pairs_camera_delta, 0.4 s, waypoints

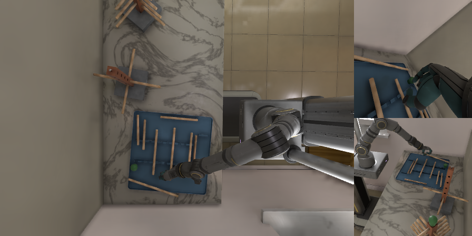R -49 257 990, -24 0 97, -89 40 -22, 10, tips 15 23 90, 14 56 91, 5 36 63. Base. Camera 1106, 3 3 -100

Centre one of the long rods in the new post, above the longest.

position x=-18 y=+87 z=+38 rotation rx=+5.6 ry=-3.0 rz=-27.4 thumb thumb_x=+0 thumb_y=-1 thumb_z=+0 index index_x=+0 index_y=+0 index_z=+0 middle middle_x=+0 middle_y=+0 middle_z=+1 | base forward=+0 left=+0 turn_left=+0.0
